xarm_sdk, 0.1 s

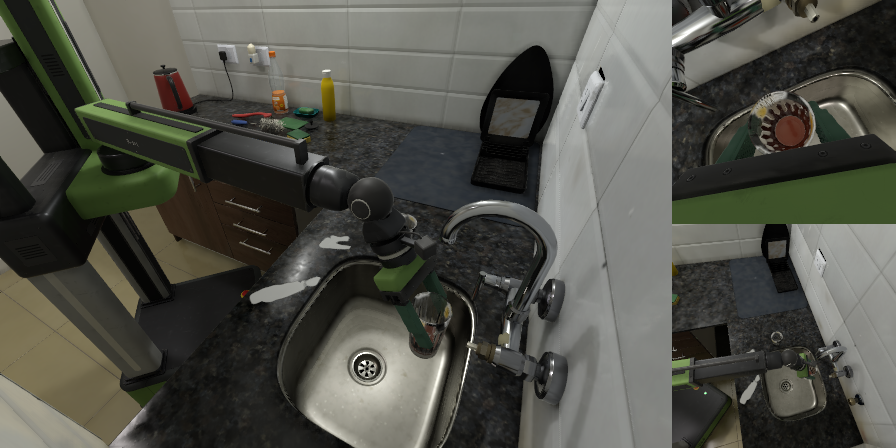R 628 -694 903, 30 -48 -83, -84 -54 0, 67. Camera 392 -957 1408, 19 75 -63, 96 -29 -5
arm.set_servo_cartesian([627.8, -693.7, 902.7, 179.8, -34.3, -57.3])
arm.set_gripper_position(519)

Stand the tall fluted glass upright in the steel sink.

arm.set_servo_cartesian([627.7, -693.7, 890.5, 179.8, -34.4, -57.3])
arm.set_gripper_position(443)
